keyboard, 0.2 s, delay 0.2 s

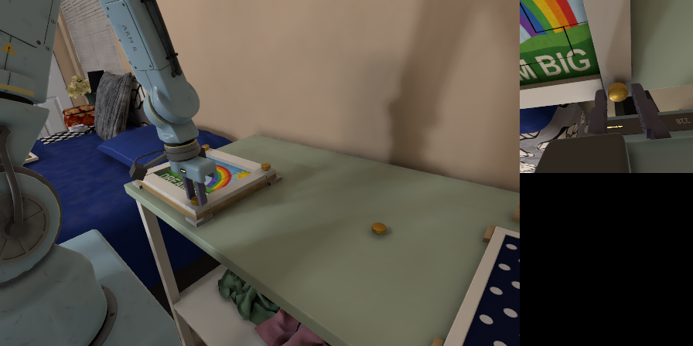R -173 287 538, 0 100 0, 73 0 -68, 30. Base. Camera 341, -4 42 91, 100 10 0

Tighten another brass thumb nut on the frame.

> s6 q24
